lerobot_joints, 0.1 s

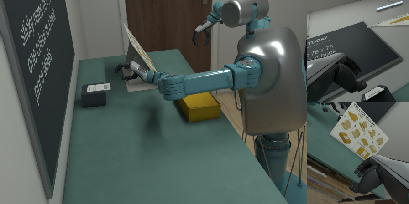R joints 150 91 -107 129 94 -76 21, 454 -343 957, 0 0 -100, 94 34 0, 31, tips 15 24 125, 21 70 125, 4 70 125. L joints 108 41 -109 109 -21 -83 120, 714 192 963, 92 3 -40, -39 -21 -90, 32, tips 15 -23 124, 21 -70 126, 4 -70 126. Torso joints 140. Base. Camera -19 1541 1582, 35 -82 -46, -93 -36 -6
{"right_j1.pos": 150.3, "right_j2.pos": 90.5, "right_j3.pos": -106.7, "right_j4.pos": 128.6, "right_j5.pos": 94.1, "right_j6.pos": -75.9, "right_j7.pos": 20.5, "right_grip.pos": 32, "right_thumb_x.pos": 15.4, "right_thumb_y.pos": 23.7, "right_thumb_z.pos": 124.7, "right_index_x.pos": 21.4, "right_index_y.pos": 70.2, "right_index_z.pos": 125.1, "right_middle_x.pos": 4.1, "right_middle_y.pos": 69.6, "right_middle_z.pos": 125.3, "left_j1.pos": 108.2, "left_j2.pos": 40.7, "left_j3.pos": -108.6, "left_j4.pos": 109.1, "left_j5.pos": -21.1, "left_j6.pos": -82.6, "left_j7.pos": 120.0, "left_grip.pos": 33, "left_thumb_x.pos": 14.7, "left_thumb_y.pos": -23.3, "left_thumb_z.pos": 124.5, "left_index_x.pos": 21.2, "left_index_y.pos": -69.7, "left_index_z.pos": 125.6, "left_middle_x.pos": 4.0, "left_middle_y.pos": -70.1, "left_middle_z.pos": 125.5, "t1.pos": 139.8, "forward.pos": 0.0, "left.pos": 0.0, "turn_left.pos": 0.0}

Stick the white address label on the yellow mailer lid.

{"right_j1.pos": 150.3, "right_j2.pos": 90.5, "right_j3.pos": -106.7, "right_j4.pos": 128.6, "right_j5.pos": 94.1, "right_j6.pos": -75.9, "right_j7.pos": 20.5, "right_grip.pos": 33, "right_thumb_x.pos": 15.5, "right_thumb_y.pos": 23.7, "right_thumb_z.pos": 124.7, "right_index_x.pos": 21.6, "right_index_y.pos": 70.2, "right_index_z.pos": 125.3, "right_middle_x.pos": 4.1, "right_middle_y.pos": 69.4, "right_middle_z.pos": 124.9, "left_j1.pos": 106.9, "left_j2.pos": 40.2, "left_j3.pos": -108.8, "left_j4.pos": 107.9, "left_j5.pos": -22.2, "left_j6.pos": -82.6, "left_j7.pos": 120.8, "left_grip.pos": 33, "left_thumb_x.pos": 14.8, "left_thumb_y.pos": -23.2, "left_thumb_z.pos": 124.5, "left_index_x.pos": 21.2, "left_index_y.pos": -69.5, "left_index_z.pos": 125.6, "left_middle_x.pos": 4.0, "left_middle_y.pos": -70.1, "left_middle_z.pos": 125.5, "t1.pos": 139.8, "forward.pos": 0.1, "left.pos": -0.1, "turn_left.pos": 0.0}
